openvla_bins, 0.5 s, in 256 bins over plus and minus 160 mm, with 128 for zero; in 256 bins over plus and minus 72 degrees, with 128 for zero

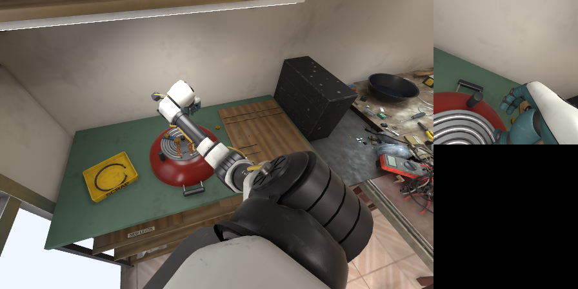R -126 -129 823, 1 63 78, 5 -78 63, 32, tips 15 23 125, 24 71 125, 6 71 125, -10 40 66, -21 39 59. Base. Head -51 51. Camera 732, 0 -63 -78

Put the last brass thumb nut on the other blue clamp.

190 114 176 127 106 101 86 128 128 128 128 128 128 128 128 128 128 128 128 128 128 128 128 128 128 128 128
